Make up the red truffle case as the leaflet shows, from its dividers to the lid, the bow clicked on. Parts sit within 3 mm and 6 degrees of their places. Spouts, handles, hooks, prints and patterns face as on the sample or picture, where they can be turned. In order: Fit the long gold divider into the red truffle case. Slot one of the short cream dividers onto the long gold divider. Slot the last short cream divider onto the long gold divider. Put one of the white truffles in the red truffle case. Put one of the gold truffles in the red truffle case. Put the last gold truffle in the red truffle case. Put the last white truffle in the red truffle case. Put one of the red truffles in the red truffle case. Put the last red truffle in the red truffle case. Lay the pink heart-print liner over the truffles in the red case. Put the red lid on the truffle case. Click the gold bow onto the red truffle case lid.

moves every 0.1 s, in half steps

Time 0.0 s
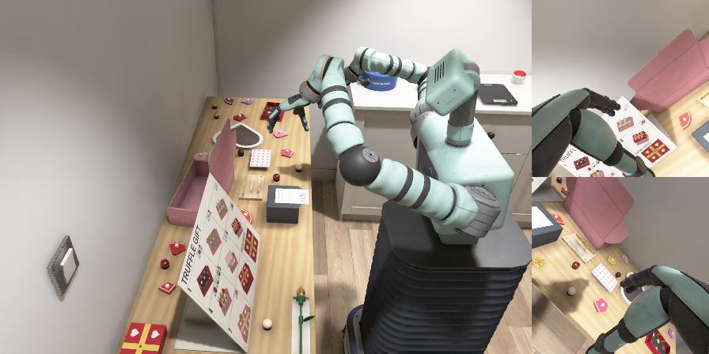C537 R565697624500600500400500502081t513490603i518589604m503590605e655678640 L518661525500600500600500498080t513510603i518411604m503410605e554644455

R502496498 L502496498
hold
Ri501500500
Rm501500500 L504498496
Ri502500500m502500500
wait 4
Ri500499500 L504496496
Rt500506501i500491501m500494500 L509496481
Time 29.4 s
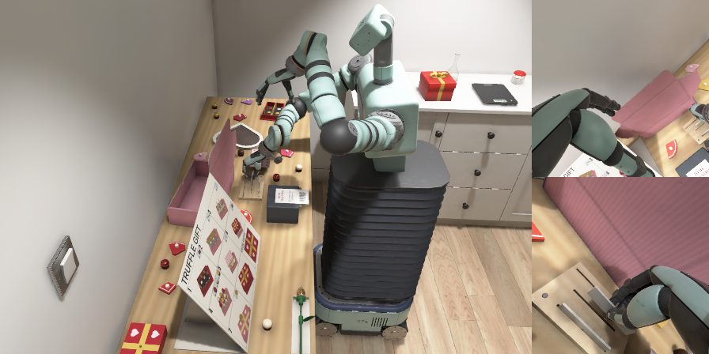C537 R489751589500600500400500502000t513534604i520546605m505545605e534719658 L510656555500600500600500494080t513510603i518411604m503410605e547645488

R516466581498478500500e501492596
R517472601498474500500
R519478609498472500500
R519484609500470498500
R519486609500470498500
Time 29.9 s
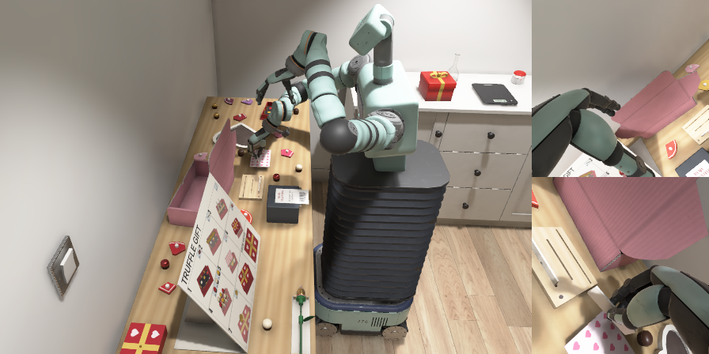C537 R494745616500600498403500477000t513534604i520546605m505545605e539716689 L510656556500600500600500494080t513510603i518411604m503410605e547645488

R519490609498470500500
R519492609498470500500
R517492609498472500500
R517494609498472500500
R519496609500470500500
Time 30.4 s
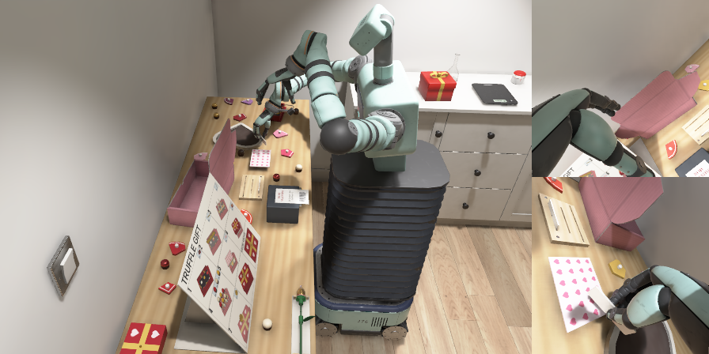C537 R499744646500600496413498451000t513534604i520546605m505545605e558707718 L510656556500600500600500494080t513510603i518411604m503410605e547645488

R519496609500470500500
R519496607498470502500
R519498607498470502500
R517498607500470502500
R517498607500470502500
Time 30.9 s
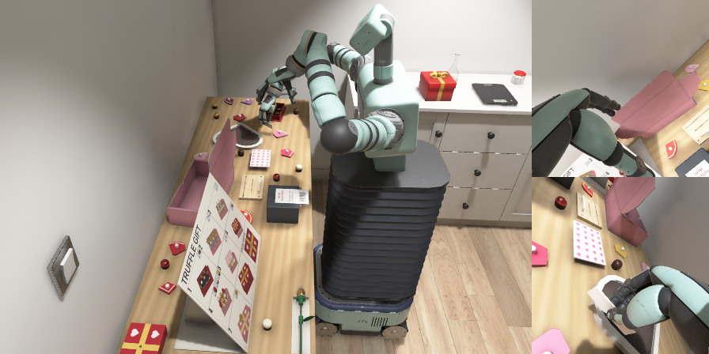C537 R504744676499600495430496428000t513534604i520546605m505545605e579691733 L510656556500600500600500494080t513510603i518411604m503410605e547645488

R517500607498470502500
R519500605498470502500
R519502605500470502500
R519504605500468502500
R521506605500468502500
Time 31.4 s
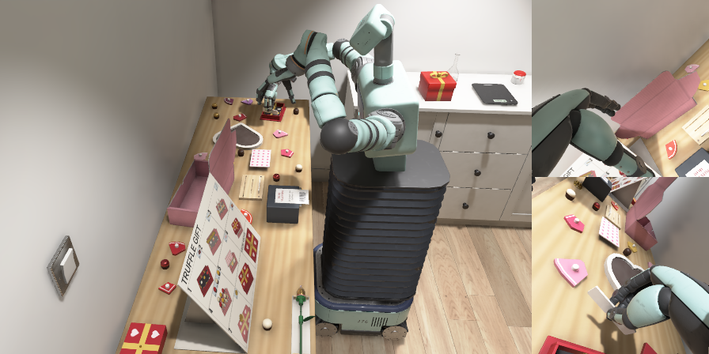C537 R508745706498600493453493412000t513534604i520546605m505545605e588688735 L510656556500600500600500494080t513510603i518411604m503410605e547645488

R521508605500470502500
R519510601500470500500
R519512595500470500500
R515516575500476502500
R511518549502484500500e471536486
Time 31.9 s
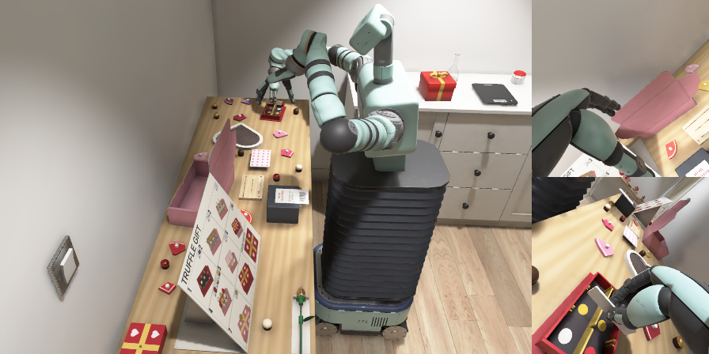C537 R512749731498600491475490404000t513534604i520546605m505545605e583693734 L509656556500600500600500494080t513510603i518411604m503410605e547645488

R508512524502490498500
R504504506t500509497i499496499
R502500498
R502498496502498500500
hold
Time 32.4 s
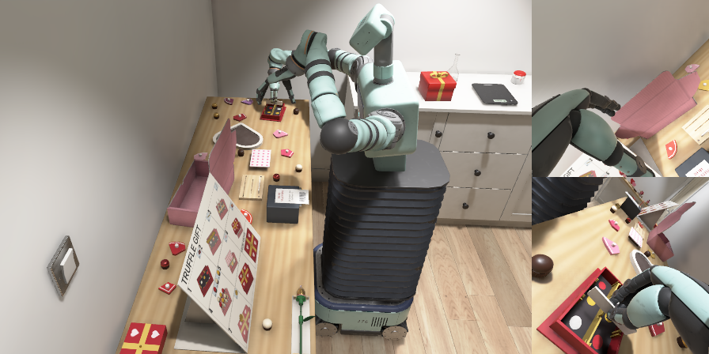C537 R513750733499600491479491403000t512534604i520546605m505545605e581697732 L510656556500600500600500494080t513510603i518411604m503410605e547645488

hold
hold
hold
R502496494
hold
R502496496
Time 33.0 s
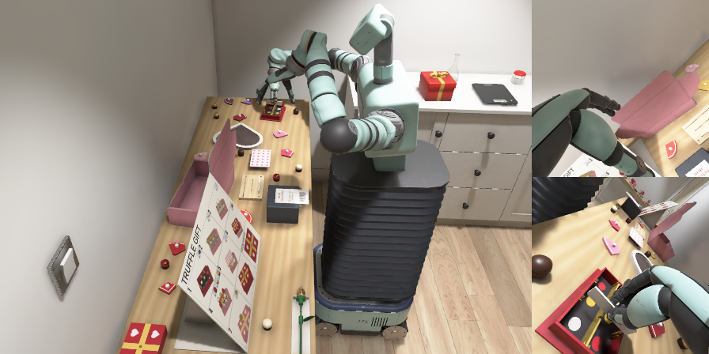C537 R513750733499600491479491403000t512534604i520546605m505545605e581697732 L510656556500600500600500494080t513510603i518411604m503410605e547645488

hold
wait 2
R502500498500496502500
R502504498502492504500
R502508498502494504500
R502508496
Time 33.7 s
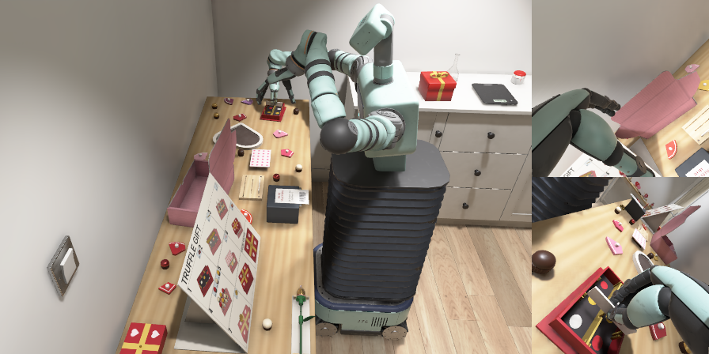C537 R513752733497600492483492402000t512534604i520546605m505545605e580698732 L510656556500600500600500494080t513510603i518411604m503410605e547645488

R504508498
R504506498
R502506498
R502508498
R502506498
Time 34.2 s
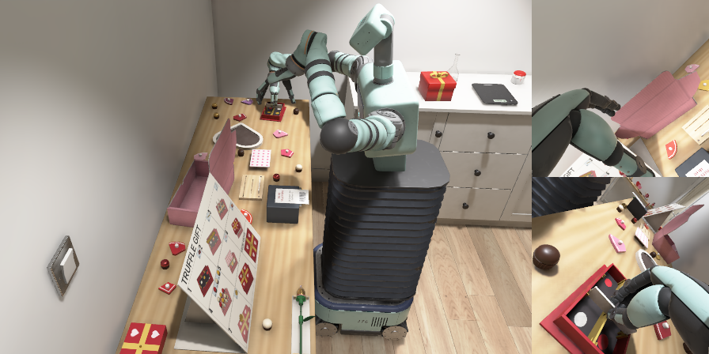C537 R513755733497600492483492402000t512534604i520546605m505545605e580700731 L510656556500600500600500494080t513510603i518411604m503410605e547645488

R502502498
hold
hold
R502498500
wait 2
R502498498
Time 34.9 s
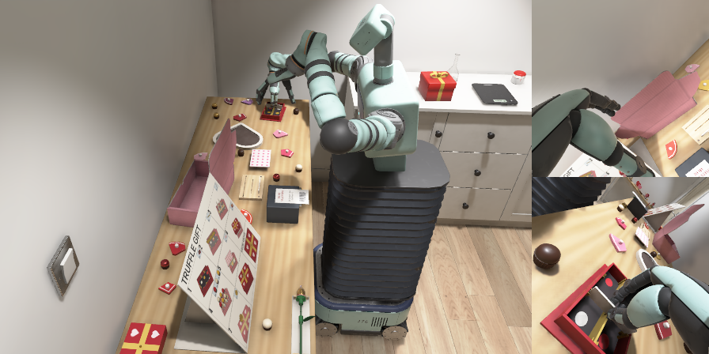C537 R513755733497600492483492402000t512534604i520546605m505545605e580700731 L510656556500600500600500494080t513510603i518411604m503410605e547645488

R502496498
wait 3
Rt500508498
Rt500503499i500498499m500498499
Rt500499500i500501500m500501500
hold
Rt500498500i500502500m500502500
Rt500498500i500503500m500502500
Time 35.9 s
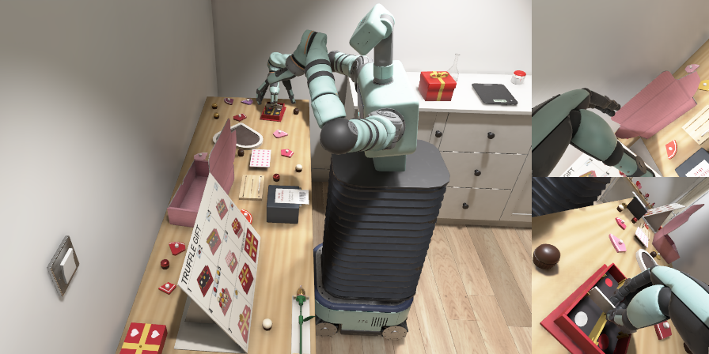C537 R513755733497600492483492402002t512533605i520547605m505547606e580700731 L510656556500600500600500494080t513510603i518411604m503410605e547645488

Rt500495500i500505500m500505500
Rt500491500i500506500m500507500
Rt501490500i500504500
Rt501491500
hold
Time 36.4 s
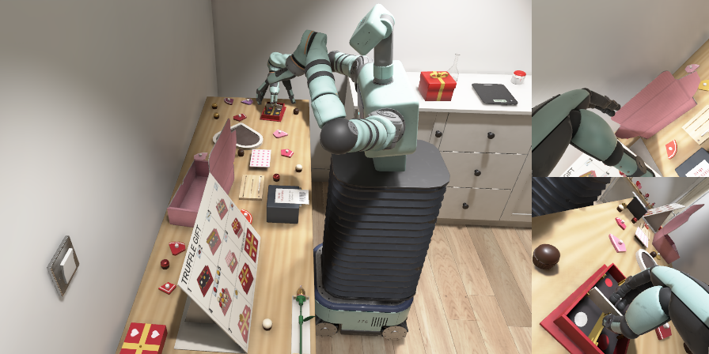C537 R513755733497600492483492402017t513524604i520553605m505554606e580700731 L510656556500600500600500494080t513510603i518411604m503410605e547645488

R502490498502500500500t500496500
R502482498506502498500
R502478502508504497500t500502500
R505480508508504497500t500503500
R507486510506504498500t500504500
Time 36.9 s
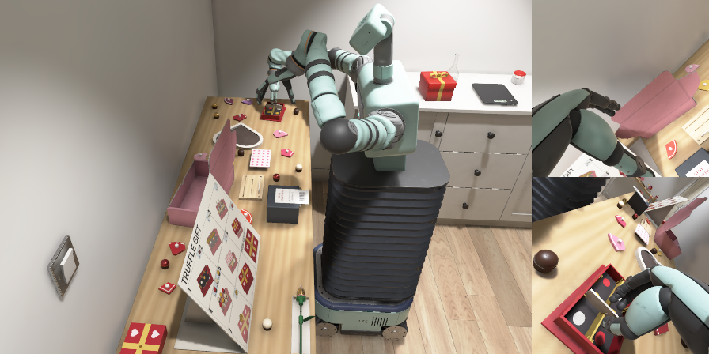C537 R513751734499600498480498402018t513523604i520553605m505554606e582697732 L510656556500600500600500494080t513510603i518411604m503410605e547645488

R507492512506504500500
R505496510504502500500
hold
hold
hold
R502500498
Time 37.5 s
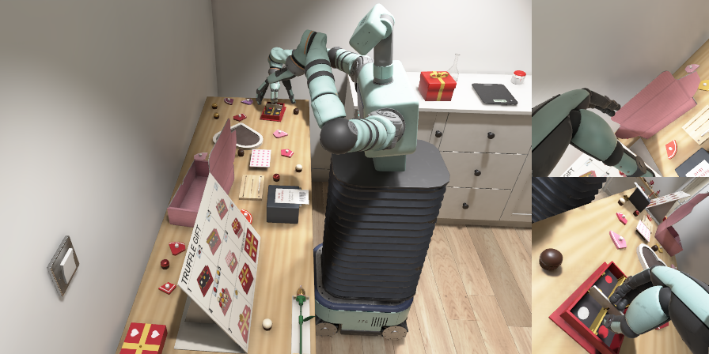C537 R514751736500600500479500402016t513525604i520553605m505554606e582696733 L510656556500600500600500494080t513510603i518411604m503410605e547645488

R502504498
R502506498
R502508498
R504510498m501500500
R504508498
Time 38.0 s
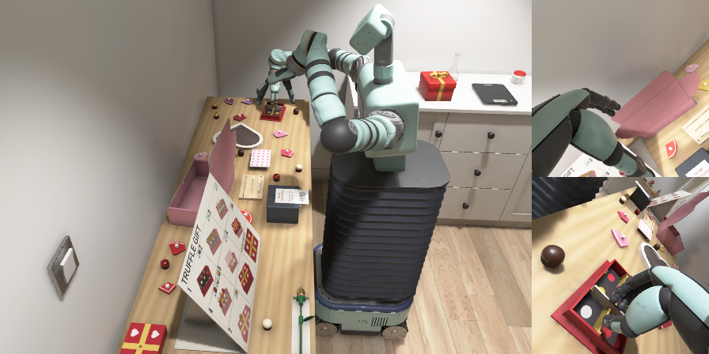C537 R514754736499600500479500402016t513525604i520553605m505554605e582697732 L510656556500600500600500494080t513510603i518411604m503410605e547645488

R502508498i500501501
R502508498
R502504498
hold
Ri500502500
Ri500503500
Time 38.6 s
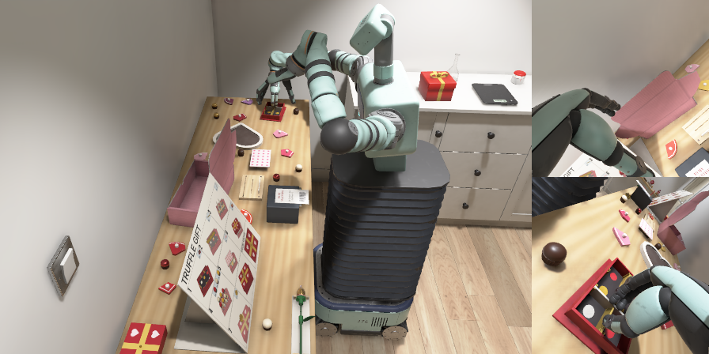C537 R514755735499600500479499402015t513525604i520552605m506553605e581698732 L510656556500600500600500494080t513510603i518411604m503410605e547645488

Rm499500500
hold
hold
R502486500i500499500
R502468498t500500501
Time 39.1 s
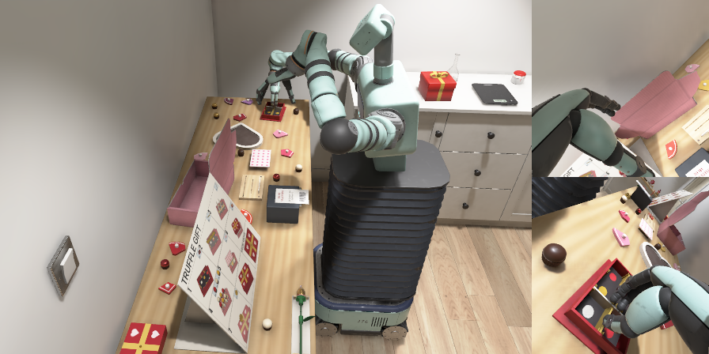C537 R514754736500600500479500402016t513525604i520554605m505553605e582698732 L509656556500600500600500494080t513510603i518411604m503410605e547645488

R501458484500504500500
R500460466500510500500
R496468436500518500500
R492474408500524500500
R489480397500528500500t500500499
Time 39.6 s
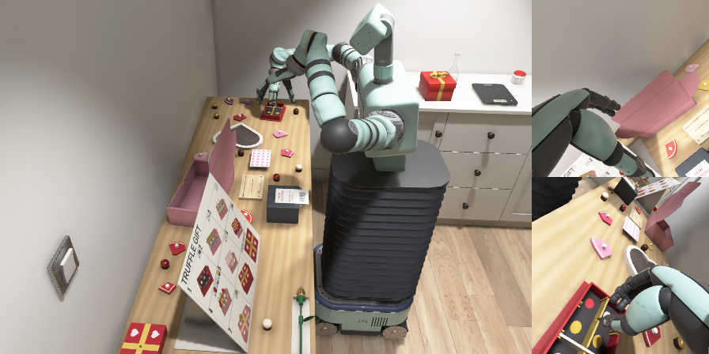C537 R512746720500600501464501407016t513525605i520554605m505553605e588691735 L510656556500600500600500494080t513510603i518411604m503410605e547645488

R489486391498528500500
R488490387498530500500
R488492387498530502500
R488492389498530502500
R488494389498530500500
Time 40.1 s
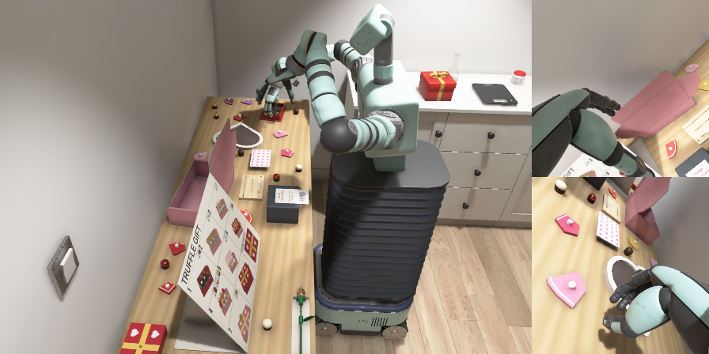C537 R508744690501600501440501420016t513525604i520554605m505553605e588689735 L510656556500600500600500494080t513510603i518411604m503410605e547645488

R488494387498530500500
R488496389500530502500
R488498389500530502500
R488496389498530502500
R486498389498530502500
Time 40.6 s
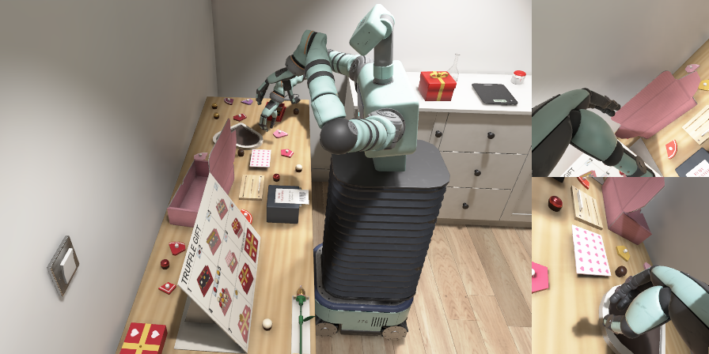C537 R505744659500600501420501440016t513525604i520554605m505553605e574697730 L510656556500600500600500494080t513510603i518411604m503410605e547645488

R488498389498530500500
R488498387498530500500
R488500389500530502500
R489502391500530502500
R489502391498530500500
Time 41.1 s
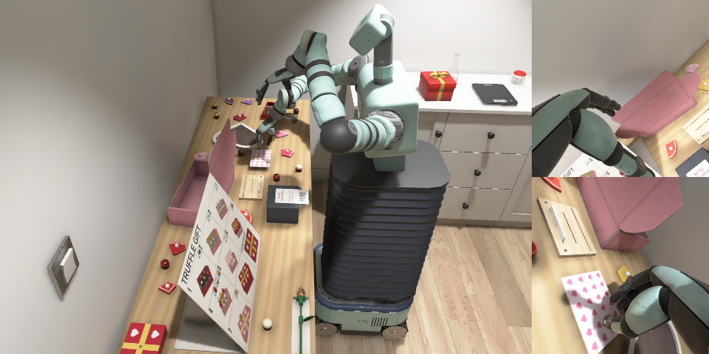C537 R501745629500600501406501465016t513525604i520554605m505553605e550712709 L509656556500600500600500494080t513510603i518411604m503410605e547645488

R491502390498530500500
R491504390500530502500
R491506392500530502500
R491508392500530500500
R491512396500530500500
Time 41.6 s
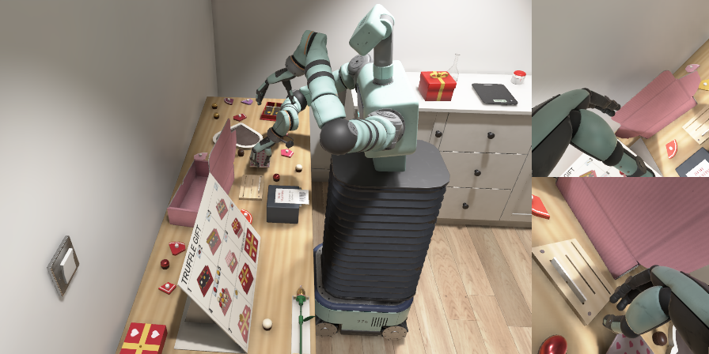C537 R497748598501600501400501493016t513525604i520554605m505553605e535719675 L510656555500600500600500494080t513510603i518411604m503410605e547645488

R491514404498526502500
R493516428498520502500
R497516456498514500500
R499510480
hold
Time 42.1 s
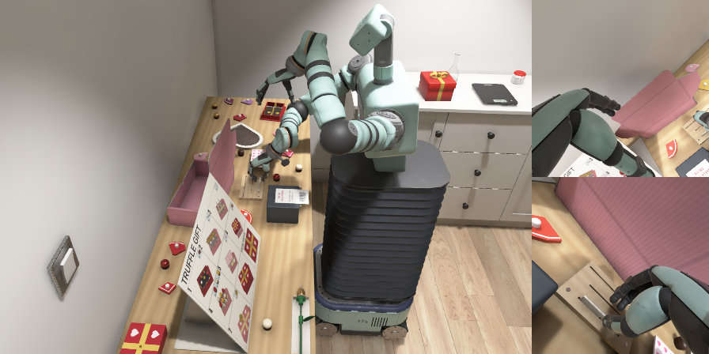C537 R496752584500600501400500507016t513525604i520554605m505553605e535720654 L510656555500600500600500494080t513510603i518411604m503410605e547645488

hold
hold
hold
hold
hold
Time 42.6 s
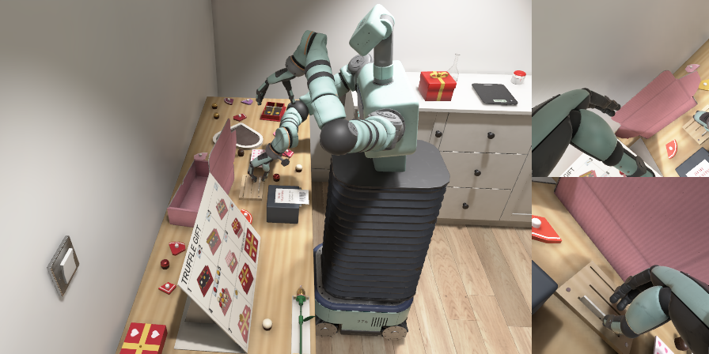C537 R496752584500600501400500507016t513525604i520554605m505553605e535720655 L510656555500600500600500494080t513510603i518411604m503410605e547645488

R502498506
hold
hold
hold
R502510502
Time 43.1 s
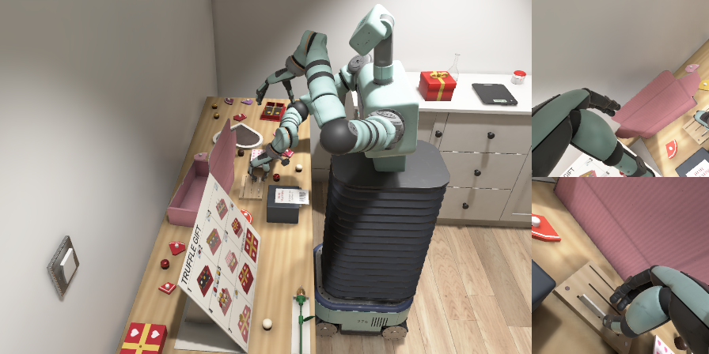C537 R496752584500600500400500507016t513525604i520554605m505553605e535721655 L510656555500600500600500494080t513510603i518411604m503410605e547645488

R502524500500502500500
R502526502
R502522502
R502512502
hold
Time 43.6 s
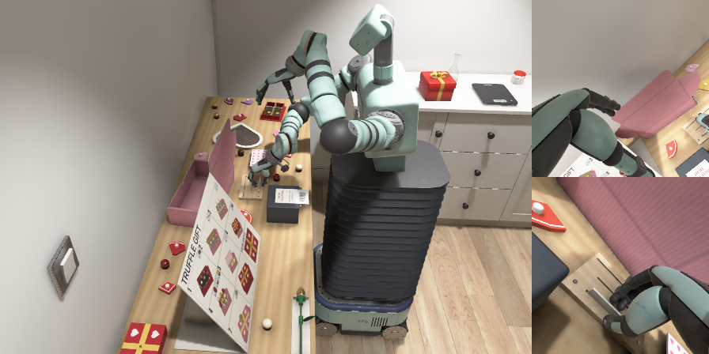C537 R496758584500600501400500507016t513525604i520554605m505553605e536722655 L510656555500600500600500494080t513510603i518411604m503410605e547645488

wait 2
Rt500504500i500495500m500495500
hold
Ri500495500m501495500
Rt500503500i500495500m501495500
Rt500503500i500495500m500495500
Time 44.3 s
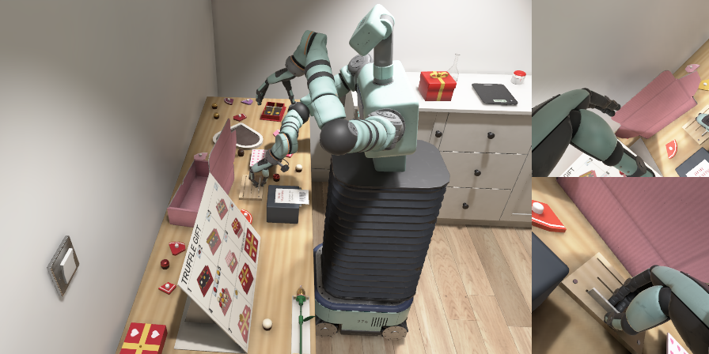C537 R496758584500600501400500507006t513529604i520548605m506548605e536722655 L510656555500600500600500494080t513510603i518411604m503410605e547645488

Rt500503500i500495500m500495500
Rt500503501i500495500m500496500
Rm500499500
Rt500503499i499498499m499498499
Rt501507497i499497498m499496498
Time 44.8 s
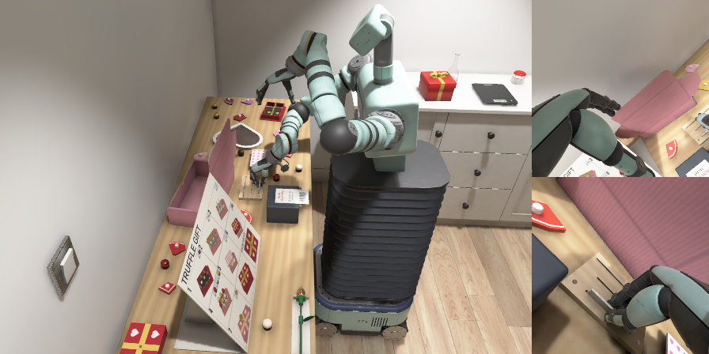C537 R496758584500600501400500507000t513531605i520543606m505544606e536722655 L510656555500600500600500494080t513510603i518411604m503410605e547645488

Rt501509496i499496498m499495497
Ri499497498
R504490502
R504478502i499498498m500497498
R505466512500496502500
